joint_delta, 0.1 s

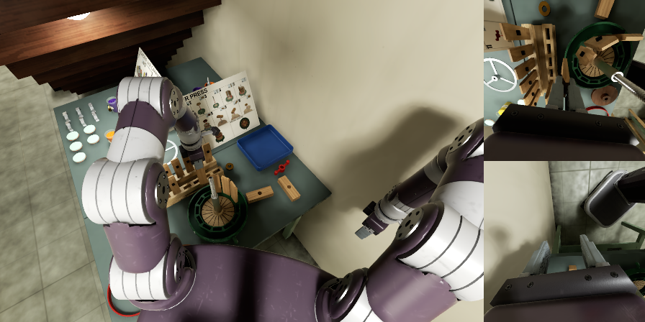R joints 29 34 30 108 0 8 -80, 339 -342 216, 0 0 -100, -78 63 0, 60. L joints 11 28 43 79 1 30 111, 457 265 249, 0 0 -100, -84 -54 0, 11. Torso joints 888. Base. Camera 13 13 973, 56 11 -82, 19 -98 0

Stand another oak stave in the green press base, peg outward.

L491481523531499466609489 B500500500
